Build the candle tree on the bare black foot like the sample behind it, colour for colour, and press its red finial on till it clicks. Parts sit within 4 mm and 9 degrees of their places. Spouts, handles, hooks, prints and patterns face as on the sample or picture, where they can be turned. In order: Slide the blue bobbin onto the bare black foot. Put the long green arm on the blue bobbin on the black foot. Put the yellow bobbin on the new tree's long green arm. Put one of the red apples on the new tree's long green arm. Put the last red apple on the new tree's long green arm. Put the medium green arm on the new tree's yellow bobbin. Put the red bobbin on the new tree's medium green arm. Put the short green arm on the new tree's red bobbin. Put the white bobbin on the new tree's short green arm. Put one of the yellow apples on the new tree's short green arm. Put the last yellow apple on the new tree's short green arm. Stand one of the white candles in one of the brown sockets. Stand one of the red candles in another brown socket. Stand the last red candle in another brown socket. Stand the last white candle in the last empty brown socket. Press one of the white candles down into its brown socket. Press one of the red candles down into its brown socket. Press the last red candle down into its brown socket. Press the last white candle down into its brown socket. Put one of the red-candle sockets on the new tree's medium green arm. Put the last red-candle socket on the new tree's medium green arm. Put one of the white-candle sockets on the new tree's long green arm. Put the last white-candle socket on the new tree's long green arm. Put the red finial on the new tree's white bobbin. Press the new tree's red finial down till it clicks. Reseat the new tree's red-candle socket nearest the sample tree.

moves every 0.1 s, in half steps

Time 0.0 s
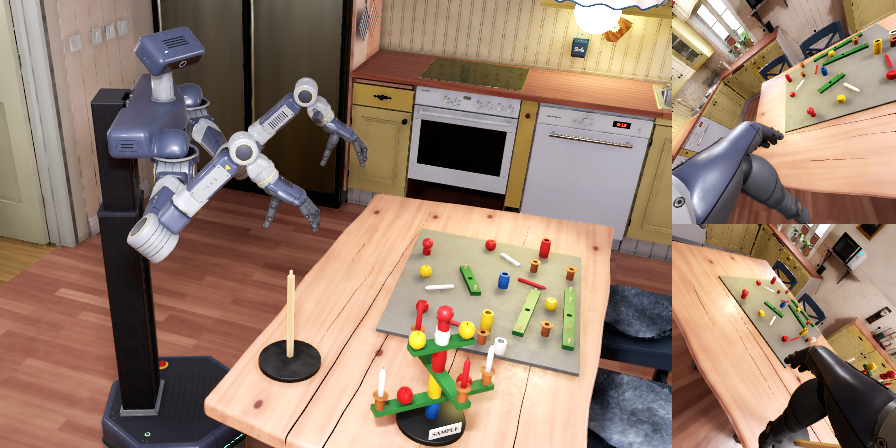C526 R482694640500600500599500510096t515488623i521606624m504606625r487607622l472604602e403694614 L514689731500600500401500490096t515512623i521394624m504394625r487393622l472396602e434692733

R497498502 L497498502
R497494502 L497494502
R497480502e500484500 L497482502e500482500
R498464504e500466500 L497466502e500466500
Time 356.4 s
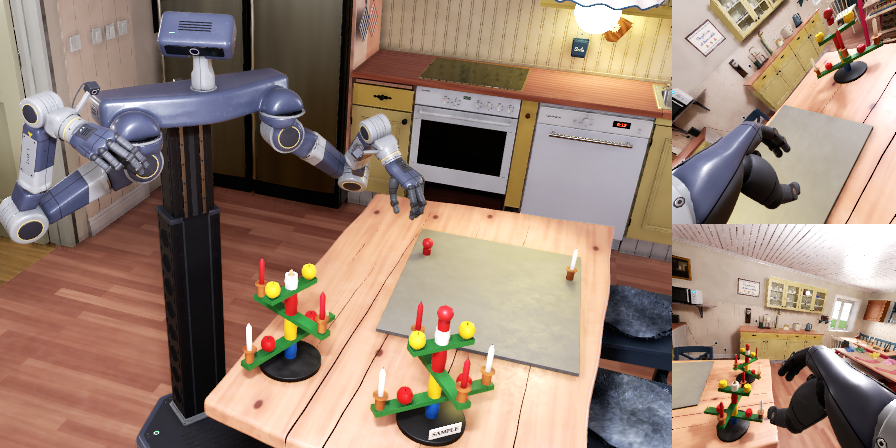C526 R404640592567574506553458427046t515516625i523577626m506578626r490540566l479539559e327686616 L559699675510599492428513568045t515483625i524423626m506423626r490460566l479461559e523706750

L574520572504478500500e474510527
L574520572503480501500e480506524
L574522572503480501500e484502519
L574522572504480502500e489498516
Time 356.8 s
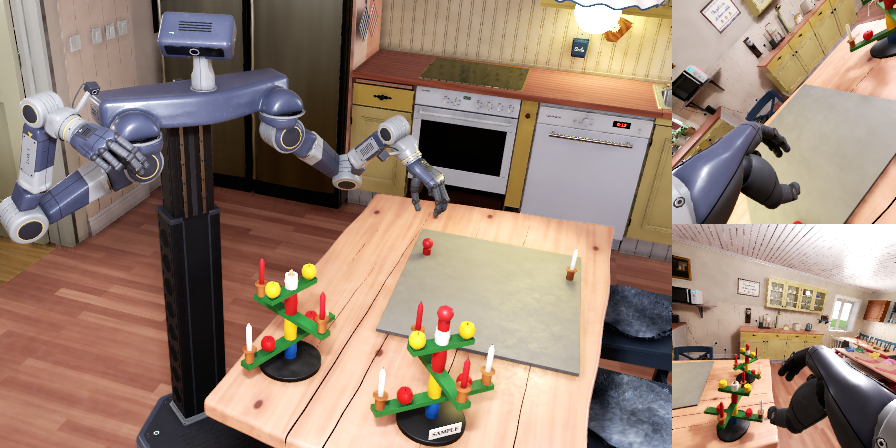C526 R404640592567574506553458427046t515516625i523577626m506578626r490540566l479539559e327686616 L576704690510599496418511556045t515483625i524423626m506423626r490460566l479461559e518707756

L573522570504480502500e494496513
L574520572503478501500e497494511
L574520572503480501500e501490509
L574520572504480502500e504486507
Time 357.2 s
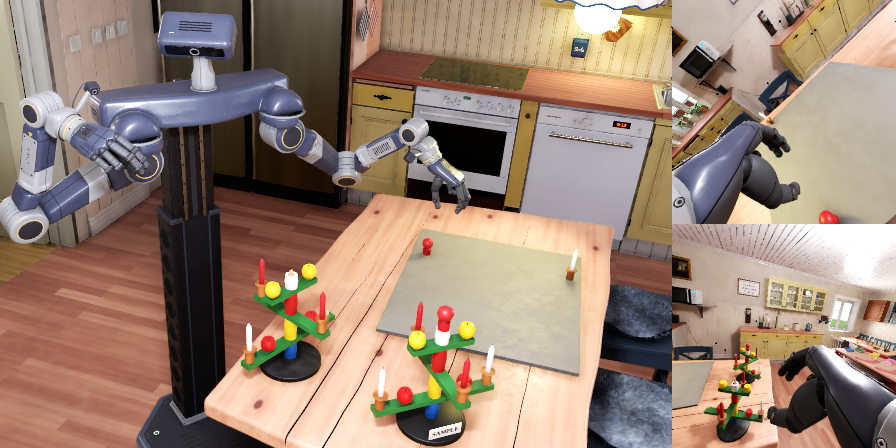C526 R404640592567574506553458427046t515516625i523577626m506578626r490540566l479539559e327686616 L593709706508600500410507543045t515483625i524423626m506423626r490460566l479461559e518706758

L574520572504478502500e509484504
L573522570503480501500e513484502
L573522570503480501500e517480501
L575520569503480501500
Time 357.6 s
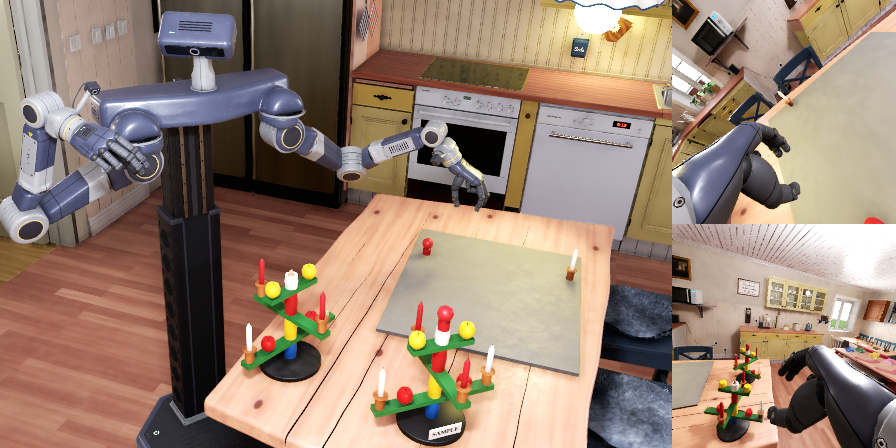C526 R404640592567574506553458427046t515516625i523577626m506578626r490540566l479539559e327686616 L610714722506600503404504528045t515483625i524423626m506423626r490460566l479461559e521702759

L575518569503480501500
L573520570504480502500
L572520568503480501500
L566518563503482501500
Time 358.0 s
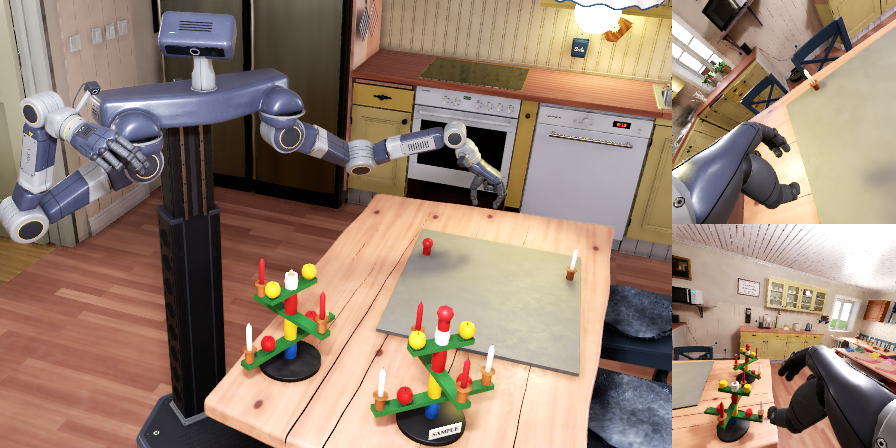C526 R404640592567574506553458427046t515516625i523577626m506578626r490540566l479539559e327686616 L626719737502600506401502514045t515483625i524423626m506423626r490460566l479461559e527695756

L550512547503486501500e527464486
L532506530502490499500e521470492
L516502514e510486494
hold
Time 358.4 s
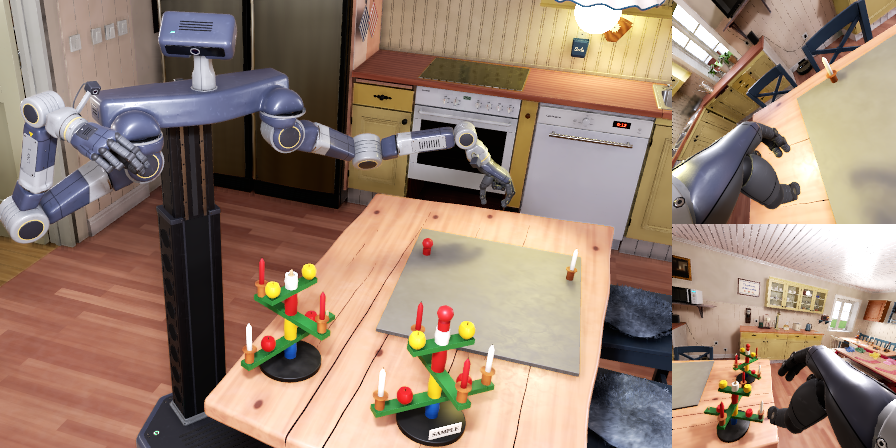C526 R404640592567574506553458427046t515516625i523577626m506578626r490540566l479539559e327686616 L633720743502600507400501508045t515483625i524423626m506423626r490460566l479461559e532689754

hold
hold
L498498501
hold
B499501499
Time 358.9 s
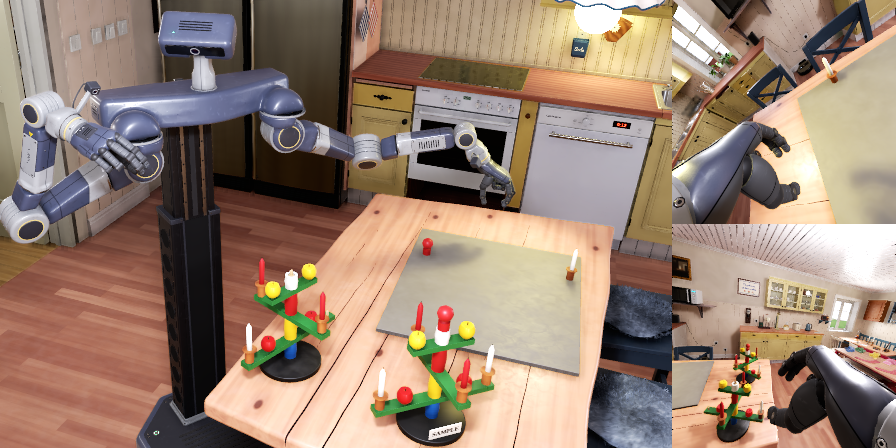C526 R404640592567574506553458427046t515516625i523577626m506578626r490540566l479539559e327686616 L633720743502600507400501508045t515483625i524423626m506423626r490460566l479461559e531689754

B496505495
B491510489
B487516483
B483521478
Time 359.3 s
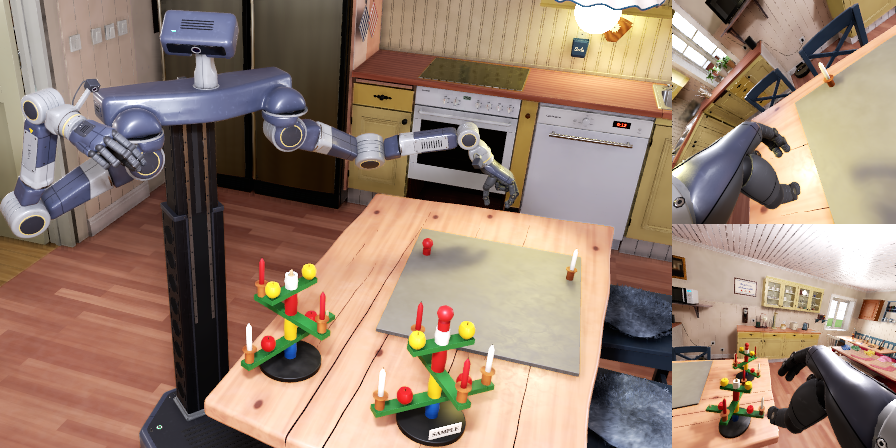C526 R401640598567574503550458425046t515516625i523577626m506578626r490540566l479539559e326686624 L636720740503600507401502512045t515483625i524423626m506423626r490460566l479461559e534689755

B479526473
B475531468
B471536464
B469540459
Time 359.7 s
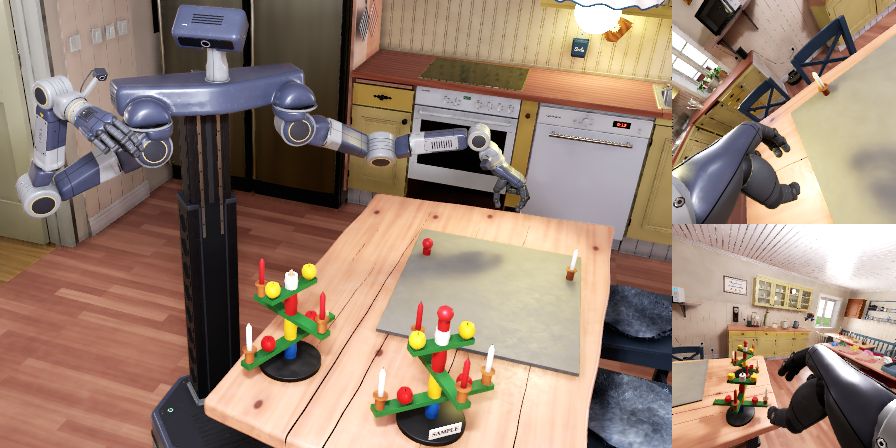C526 R396640619567574496542458420046t515516625i523577626m506578626r490540566l479539559e323686650 L644720736503600506402502522045t515483625i524423626m506423626r490460566l479461559e543689760

B466543455
B464546452
B462549450
B460552447
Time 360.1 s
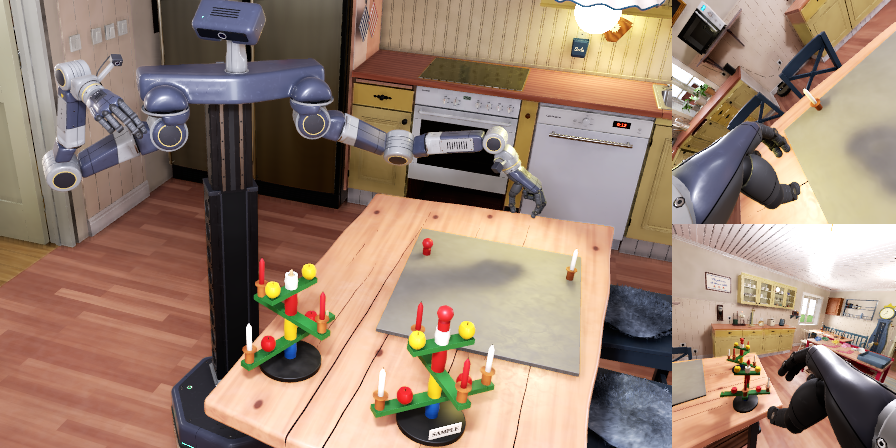C526 R391640648566574486530458414046t515516625i523577626m506578626r490540566l479539559e324686688 L654720726504600506407502537045t515483625i524423626m506423626r490460566l479461559e558689765

B458554445
B458556443
B457556443
B457556443
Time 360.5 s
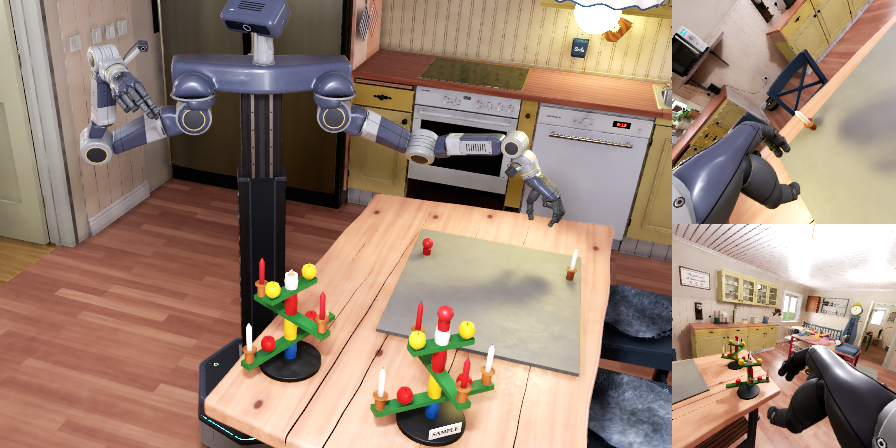C526 R392640683562574475514458411046t515516625i523577626m506578626r490540566l479539559e332686734 L664720714505600505415502552045t515483625i524423626m506423626r490460566l479461559e576689769

B457556443
B458555444
B459553446
B461551448
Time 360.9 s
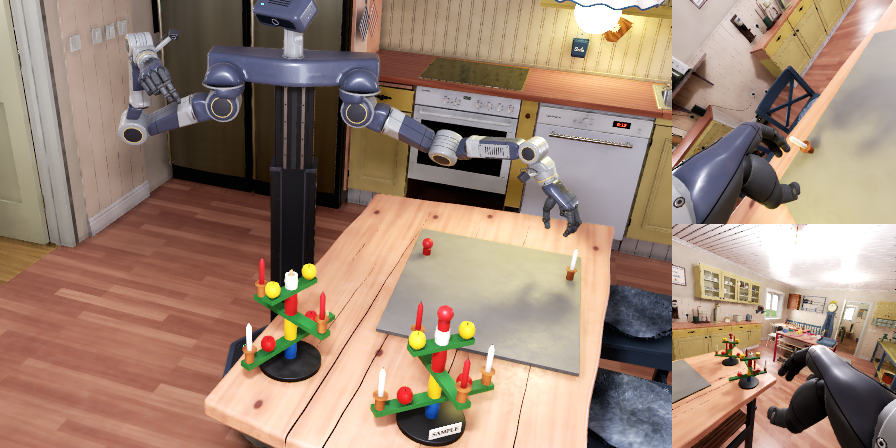C526 R398640717557574464499458409046t515516625i523577626m506578626r490540566l479539559e349686777 L672720700506600504425502566045t515483625i524423626m506423626r490460566l479461559e595689769

B463549450
B465545453
B467542457
B470538461
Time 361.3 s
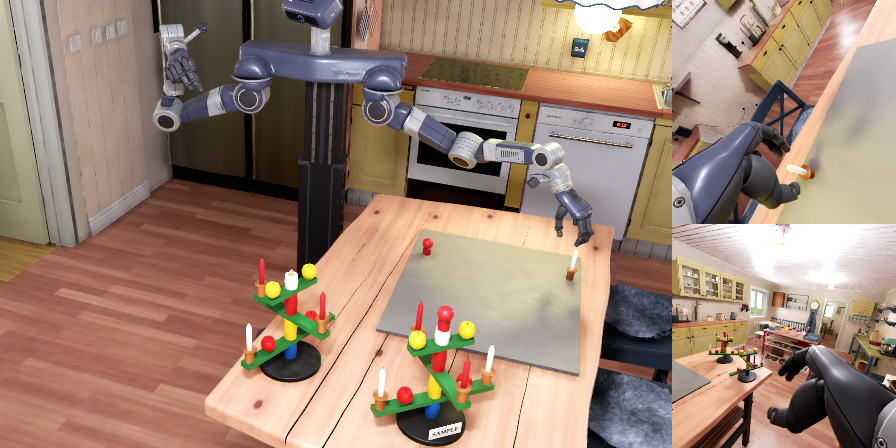C526 R408640743551574457486458411046t515516625i523577626m506578626r490540566l479539559e368686811 L677720688506600503435501576045t515483625i524423626m506423626r490460566l479461559e610689767

B473534465
B477529470
B480524475
B484519480
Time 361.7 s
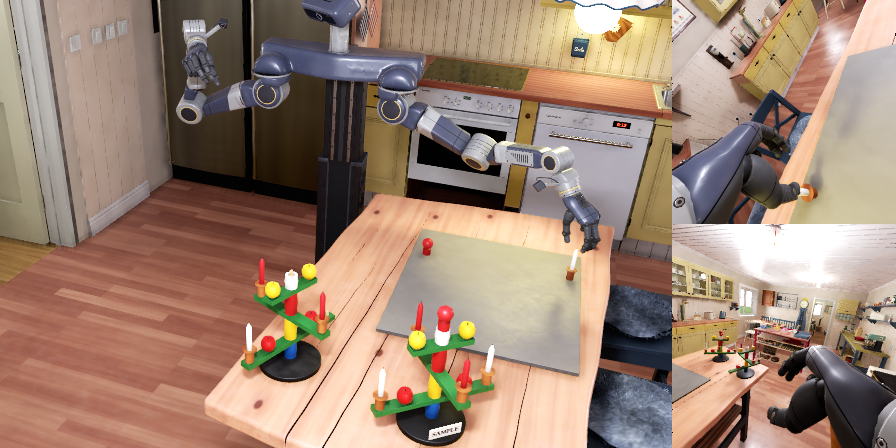C526 R416639757547574453479457412046t515516625i523577626m506578626r490540566l479539559e383686831 L678721681506600503442501581045t515483625i524423626m506423626r490460566l479461559e620689765

B489513485
B493508491
hold
hold
